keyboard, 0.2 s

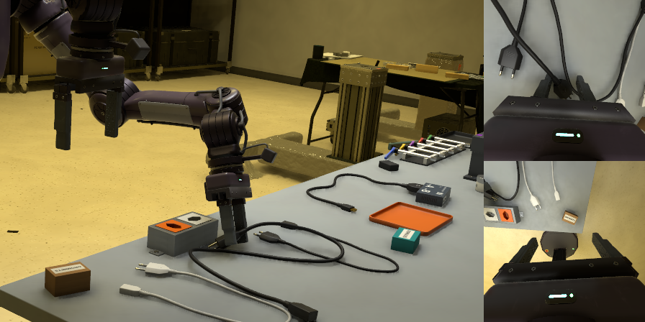R -212 267 1130, 0 100 0, -44 0 -90, 110. L 33 490 1341, 22 92 -34, -39 -23 -89, 48. Camera 1318, 2 25 97, 100 -9 0

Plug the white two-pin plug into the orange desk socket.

R> d12 f16 w6 q2 x11 L> a4 r15 w6
